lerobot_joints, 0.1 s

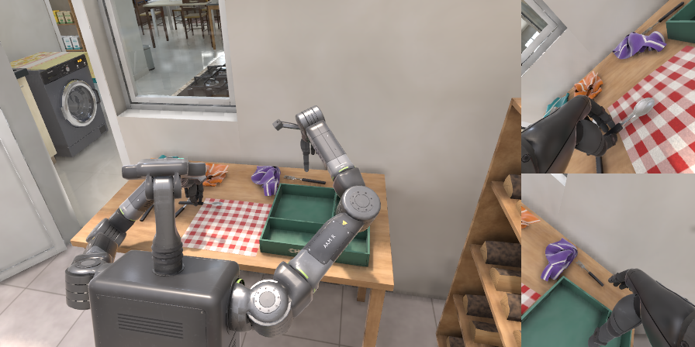R joints 127 37 -78 69 75 -85 31, 701 -250 971, 0 0 -100, 100 0 0, 96, tips 15 -12 123, 21 106 124, 4 106 125, -13 107 122, -28 104 102. L joints 84 31 -42 103 43 -100 40, 627 158 812, 0 0 -100, -100 8 0, 9, tips 15 -33 124, 21 -57 126, 4 -57 125, -13 -52 121, -28 -53 109. Torso joints 90. Base. Camera -382 -347 1605, 82 21 -53, 20 -98 -6
{"right_j1.pos": 127.0, "right_j2.pos": 36.9, "right_j3.pos": -77.8, "right_j4.pos": 69.3, "right_j5.pos": 75.4, "right_j6.pos": -85.2, "right_j7.pos": 31.5, "right_grip.pos": 100, "right_thumb_x.pos": 15.0, "right_thumb_y.pos": -12.1, "right_thumb_z.pos": 123.1, "right_index_x.pos": 21.1, "right_index_y.pos": 105.7, "right_index_z.pos": 124.2, "right_middle_x.pos": 4.0, "right_middle_y.pos": 106.4, "right_middle_z.pos": 125.3, "right_ring_x.pos": -12.5, "right_ring_y.pos": 106.8, "right_ring_z.pos": 121.6, "right_little_x.pos": -28.1, "right_little_y.pos": 104.4, "right_little_z.pos": 102.2, "left_j1.pos": 83.8, "left_j2.pos": 30.5, "left_j3.pos": -42.0, "left_j4.pos": 102.6, "left_j5.pos": 43.4, "left_j6.pos": -100.4, "left_j7.pos": 40.1, "left_grip.pos": 9, "left_thumb_x.pos": 15.1, "left_thumb_y.pos": -33.0, "left_thumb_z.pos": 124.0, "left_index_x.pos": 20.8, "left_index_y.pos": -57.1, "left_index_z.pos": 126.0, "left_middle_x.pos": 3.8, "left_middle_y.pos": -56.8, "left_middle_z.pos": 124.7, "left_ring_x.pos": -12.8, "left_ring_y.pos": -52.3, "left_ring_z.pos": 121.3, "left_little_x.pos": -27.5, "left_little_y.pos": -52.7, "left_little_z.pos": 109.1, "t1.pos": 90.5, "forward.pos": 0.0, "left.pos": 0.0, "turn_left.pos": 0.0}

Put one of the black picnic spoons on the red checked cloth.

{"right_j1.pos": 126.9, "right_j2.pos": 36.9, "right_j3.pos": -77.8, "right_j4.pos": 69.3, "right_j5.pos": 75.4, "right_j6.pos": -85.1, "right_j7.pos": 31.5, "right_grip.pos": 100, "right_thumb_x.pos": 14.9, "right_thumb_y.pos": -12.0, "right_thumb_z.pos": 123.1, "right_index_x.pos": 21.1, "right_index_y.pos": 105.6, "right_index_z.pos": 124.2, "right_middle_x.pos": 3.9, "right_middle_y.pos": 106.3, "right_middle_z.pos": 125.3, "right_ring_x.pos": -12.6, "right_ring_y.pos": 106.7, "right_ring_z.pos": 121.6, "right_little_x.pos": -28.2, "right_little_y.pos": 104.3, "right_little_z.pos": 102.2, "left_j1.pos": 85.5, "left_j2.pos": 26.5, "left_j3.pos": -44.9, "left_j4.pos": 101.5, "left_j5.pos": 42.2, "left_j6.pos": -100.9, "left_j7.pos": 42.6, "left_grip.pos": 0, "left_thumb_x.pos": 15.1, "left_thumb_y.pos": -47.0, "left_thumb_z.pos": 120.0, "left_index_x.pos": 20.2, "left_index_y.pos": -46.1, "left_index_z.pos": 122.0, "left_middle_x.pos": 4.1, "left_middle_y.pos": -53.6, "left_middle_z.pos": 123.3, "left_ring_x.pos": -12.6, "left_ring_y.pos": -51.0, "left_ring_z.pos": 120.8, "left_little_x.pos": -27.0, "left_little_y.pos": -52.6, "left_little_z.pos": 109.0, "t1.pos": 90.9, "forward.pos": 0.0, "left.pos": 0.0, "turn_left.pos": 0.0}
